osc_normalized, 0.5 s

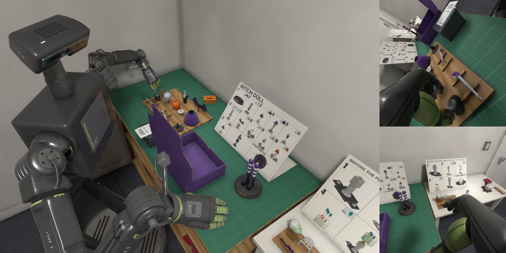R 472 -233 349, 1 50 -86, 100 0 1, 96, tips 15 -12 123, 21 106 124, 4 106 125, -13 107 122, -28 104 102. L 112 672 82, 20 14 -97, -56 83 0, 32, tips 15 -14 124, 15 -79 125, 6 -43 74, -10 -40 66, -22 -40 60. Base. Camera 485 -584 954, -9 73 -68, 99 11 -1

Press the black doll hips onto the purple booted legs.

[0.002, 0.002, 0.000, 0.000, 0.000, 0.000, -1.00, 0.000, 0.000, 0.000, 0.000, 0.000, 0.000, 0.000, 0.000, 0.000, 0.000, 0.000, 0.000, 0.000, 0.000, 0.000, 0.067, 0.044, -0.202, 0.026, 0.005, -0.011, 0.34, 0.000, 0.000, 0.000, 0.000, 0.000, 0.000, 0.000, 0.000, 0.000, 0.000, 0.000, 0.000, 0.000, 0.000, 0.000, 0.000, 0.000, 0.000]
